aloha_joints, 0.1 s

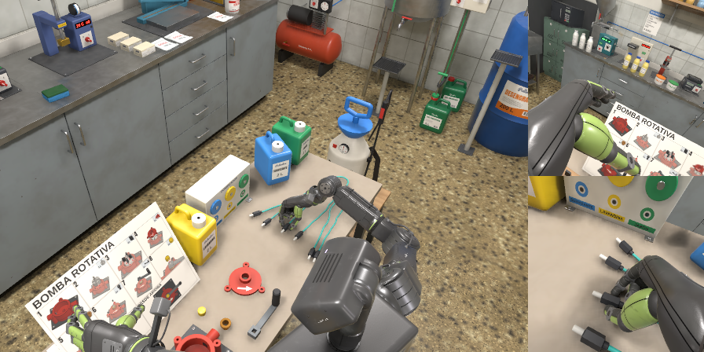R joints 37 55 -26 81 84 -69 -3, 525 -344 14, -14 35 -93, 96 27 -5, 6, tips 15 33 124, 16 63 124, 6 44 73, -10 40 65, -21 39 58. L joints 30 86 37 144 75 -101 117, 333 341 406, 79 -33 -52, -48 -86 -18, 96, tips 15 12 123, 21 -106 124, 4 -106 125, -13 -107 122, -28 -104 102. Torso joints 351. Base. Camera -193 432 1180, 55 -50 -66, -64 -76 4
[0.519, 1.509, 0.647, 2.509, 1.315, -1.758, 2.045, 1.00, 0.015, 0.012, 0.123, 0.021, -0.106, 0.124, 0.004, -0.106, 0.125, -0.013, -0.107, 0.122, -0.028, -0.104, 0.102, 0.642, 0.962, -0.448, 1.421, 1.473, -1.197, -0.053, 0.06, 0.015, 0.033, 0.124, 0.016, 0.063, 0.124, 0.006, 0.044, 0.073, -0.010, 0.040, 0.065, -0.021, 0.039, 0.058, 0.351, 0.000, 0.000, 0.000]

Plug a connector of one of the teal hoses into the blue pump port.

[0.518, 1.517, 0.644, 2.507, 1.316, -1.752, 2.048, 1.00, 0.015, 0.012, 0.123, 0.021, -0.106, 0.124, 0.004, -0.106, 0.125, -0.013, -0.107, 0.122, -0.028, -0.104, 0.102, 0.636, 0.938, -0.449, 1.354, 1.523, -1.231, -0.087, 0.00, 0.016, 0.042, 0.121, 0.017, 0.055, 0.122, 0.006, 0.044, 0.070, -0.010, 0.040, 0.062, -0.020, 0.039, 0.056, 0.350, 0.000, 0.000, 0.000]
